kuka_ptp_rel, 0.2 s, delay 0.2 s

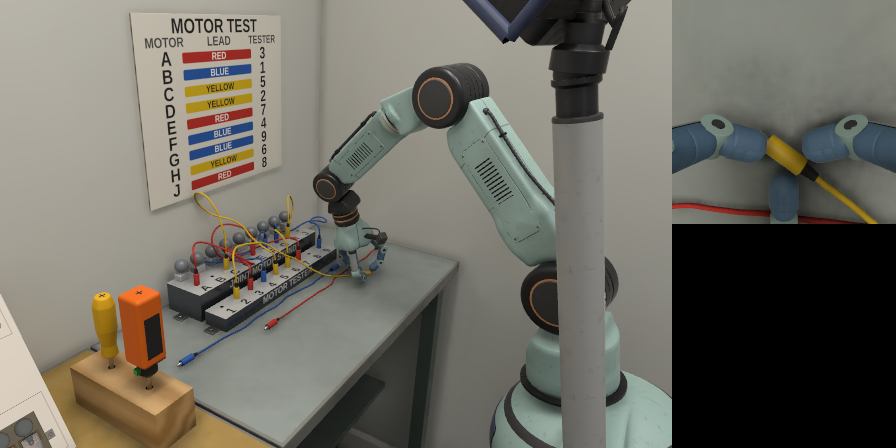R joints 11 25 99 -18 57 -49, 420 -162 7, -23 -25 -94, 61 71 -34, 24, tips 0 -20 133, 18 10 132, -17 10 132. Torso joints 136. Base. Camera -106 853 587, 48 -79 -37, -85 -53 3

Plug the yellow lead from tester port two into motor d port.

PTP_REL {A1 0.03, A2 0.08, A3 -0.10, A4 0.00, A5 0.02, A6 -0.04}
GRIP(24.1)
